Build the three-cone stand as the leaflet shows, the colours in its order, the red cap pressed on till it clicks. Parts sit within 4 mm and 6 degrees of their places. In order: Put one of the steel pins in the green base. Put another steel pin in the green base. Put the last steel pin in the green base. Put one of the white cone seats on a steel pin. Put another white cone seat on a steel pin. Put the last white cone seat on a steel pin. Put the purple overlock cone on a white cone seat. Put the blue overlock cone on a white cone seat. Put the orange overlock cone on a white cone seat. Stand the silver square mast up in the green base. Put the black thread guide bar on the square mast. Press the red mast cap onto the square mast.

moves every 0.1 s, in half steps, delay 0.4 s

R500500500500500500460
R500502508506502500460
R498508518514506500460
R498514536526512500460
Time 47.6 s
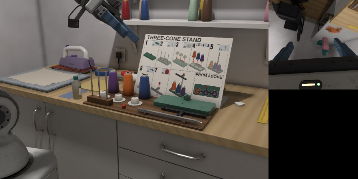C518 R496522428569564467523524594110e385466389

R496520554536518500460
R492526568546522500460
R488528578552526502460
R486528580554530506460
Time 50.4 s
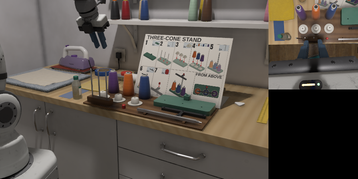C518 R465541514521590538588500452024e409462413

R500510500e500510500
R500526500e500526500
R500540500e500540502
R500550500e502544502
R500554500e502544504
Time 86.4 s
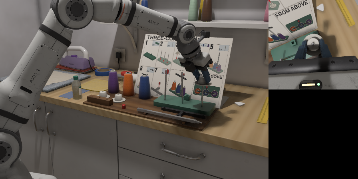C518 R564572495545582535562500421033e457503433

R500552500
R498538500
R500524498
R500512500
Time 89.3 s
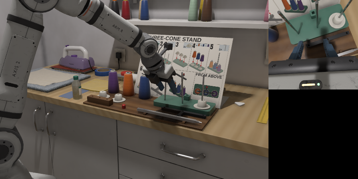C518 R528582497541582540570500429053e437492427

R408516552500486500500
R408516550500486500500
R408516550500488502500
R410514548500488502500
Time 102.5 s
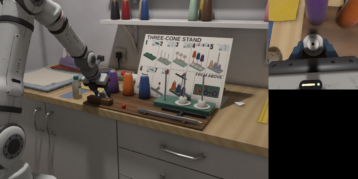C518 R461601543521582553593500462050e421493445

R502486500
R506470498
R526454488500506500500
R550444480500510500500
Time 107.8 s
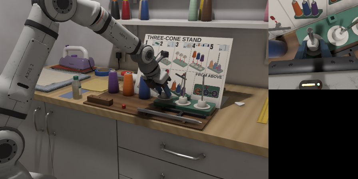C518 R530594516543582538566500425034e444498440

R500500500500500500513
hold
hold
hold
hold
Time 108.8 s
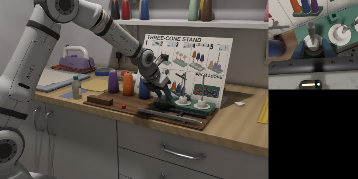C518 R530596516543582538566500425047e445499441

R430460484498492500500
R414466508496486502500
R408474534496482504500
R412476554496482504500
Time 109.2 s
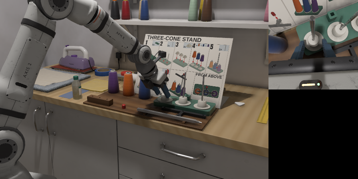C518 R526592513543582538566500425050e442497438

R416474564496482504500
R418474572496480504500
R422472574496480504500
R424474574496480504500
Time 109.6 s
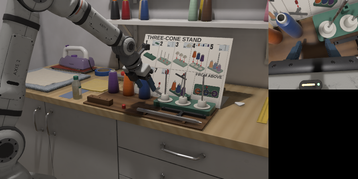C518 R511585515539583540572500431063e431491433

R424474576496480502500
R424474576496480502500
R426474572498482504500
R432476564498484504500
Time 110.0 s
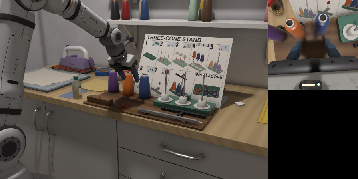C518 R492579531531585543582499443063e426491435

R446482552498486502500
R462486536498490502500
R478492520500494502500
R492496508
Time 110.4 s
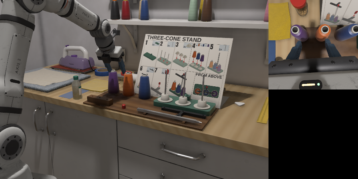C518 R476574547523587544589500454063e424492441

hold
hold
hold
R502510506
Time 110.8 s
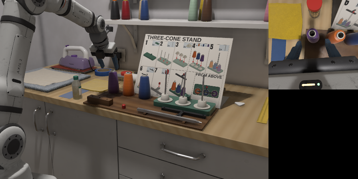C518 R469572554519588544592500460063e422494445

R504524512
R508538520
R510544524
R510546524
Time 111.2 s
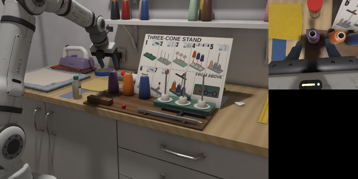C518 R469572554519588544592500460063e423494445

R510544522
R508534518
R506526512
R502512506
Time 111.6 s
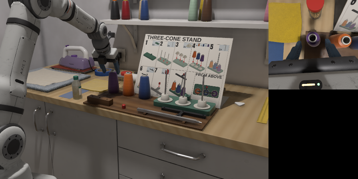C518 R471579557519588544592500460063e425496450

R500504502
hold
R500500500500500500460
R500500498500500500460
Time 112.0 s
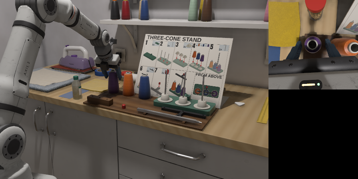C518 R472587561519588544592500460063e427500455

R500500498500500500460
hold
R500498500500500500460
R500498500500500500460
R500498500500500500490
R500500500500500500490
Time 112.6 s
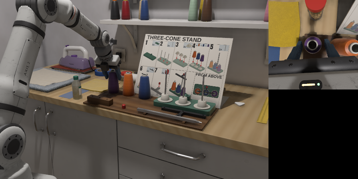C518 R472587561519588544592500460054e427500456

R500492498500500500490
R500476494
R498466476
R496468446500504500500
R502472420500506500500
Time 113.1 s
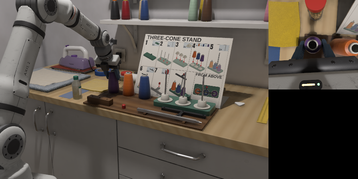C518 R472587561519588544592500460044e427500456

R510474404500508500500
R528474404500510500500
R546470410498510500500
R564466418498512500500
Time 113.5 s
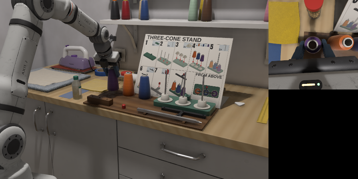C518 R472582556520588544591500459044e425497450

R574466426498514500500
R578464432500514500500
R582464436500512500500
R584464438500514500500
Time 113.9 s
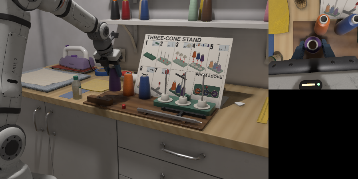C518 R477576537523587543588500453044e422490435

R584464440498514498500
R582464440500514498500
R584464440500512500500
R584464440500514500500
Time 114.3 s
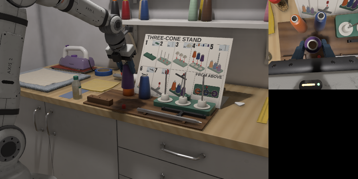C518 R493569522526588541584501445044e423488428

R584464440498514498500
R584464442500514498500
R586464444500514500500
R590466448500514500500
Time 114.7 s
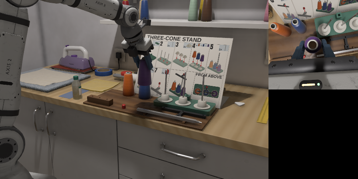C518 R511561509530588538578500437044e426489425

R592464454500512498500
R596466468500512498500
R600468484500512500500
R596474506500510500500
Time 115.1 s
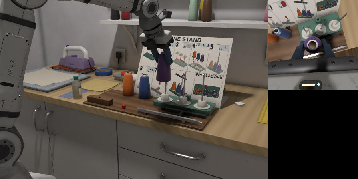C518 R526555498533588535572500431044e433490425

R584480524500508498500
R564488530500506498500
R542500524
R522504512
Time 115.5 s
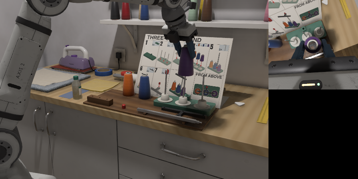C518 R549547490536588531565500424044e445495427

hold
hold
R500500500500502500500
R500500500
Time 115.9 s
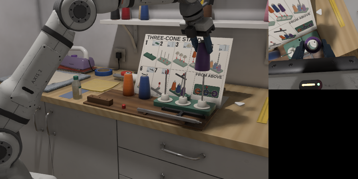C518 R563545495538588529562500421044e459504434

R500500500500500500500
R500506500
R502520500
R504542502
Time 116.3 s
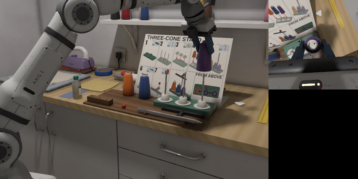C518 R564545495538588529561500421044e460505435

R502560502
R500572500
R498576498
R500576498
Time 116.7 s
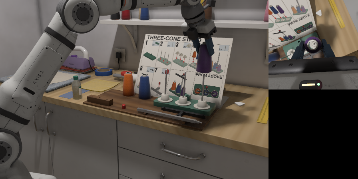C518 R564546495538588529561500421044e460505435

R500572500
R498562500
R498546500
R498534498
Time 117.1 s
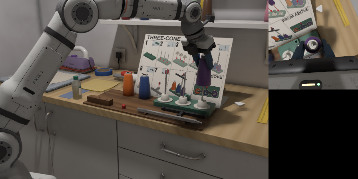C518 R565561495538588529561500421044e460505435

R500530498
R500524500
R500520500
R498512500
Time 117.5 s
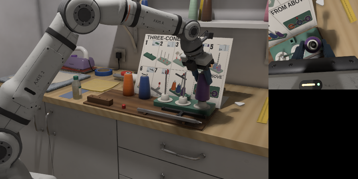C518 R564575495538588529561500421044e461506435

R498506500
hold
hold
hold
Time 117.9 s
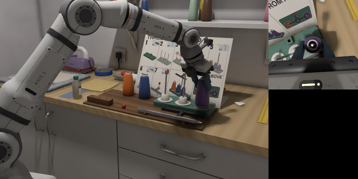C518 R564580495538588529561500421044e462507436

R500500498500500500513
hold
hold
hold
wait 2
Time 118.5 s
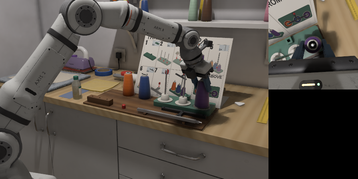C518 R564581495538588529561500421044e462507436

R498492498
R492478494
R478462486500500500506
R464448478
R444450480500498500500
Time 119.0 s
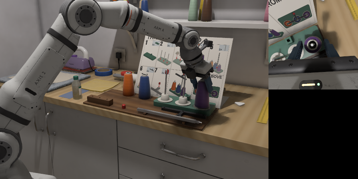C518 R564581495538588529561500421057e462507436

R420470490500494500500
R406490514500490500500
R406498542500490500500
R414502562500490502500
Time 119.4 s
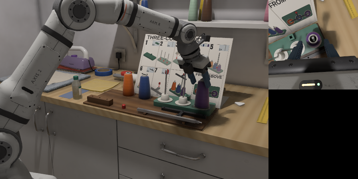C518 R560574493538588529561500421057e457503433

R418504572500490502500
R420502574500488500500
R420502576500488500500
R422502576500488502500
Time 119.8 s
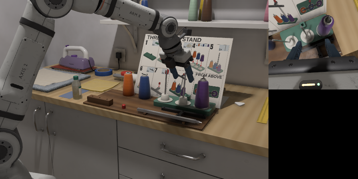C518 R542570495537587532566500425063e443495429

R424502576500488502500
R428500574500490500500
R432500568500492500500
R444500556500492500500
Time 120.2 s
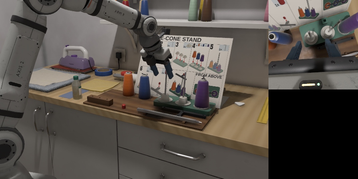C518 R525571511534587534571500430063e437493432

R462502538
R478500522502496502500
hold
hold
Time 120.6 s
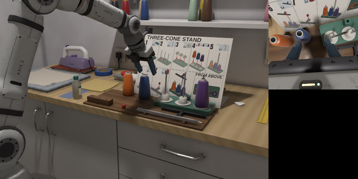C518 R510571526532588536576499435063e432493437

R500500500500500500500
hold
hold
R504512504
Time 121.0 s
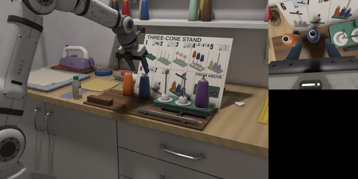C518 R504571532530588538578500438063e431493439

R508524510
R514538516
R516544520
R516548520
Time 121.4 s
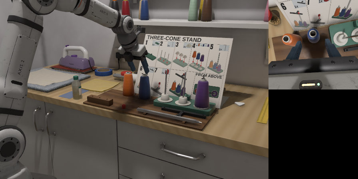C518 R504571532530588538578500438063e431493439

R514544520500500498500
R512534516
R510526512
R506514506
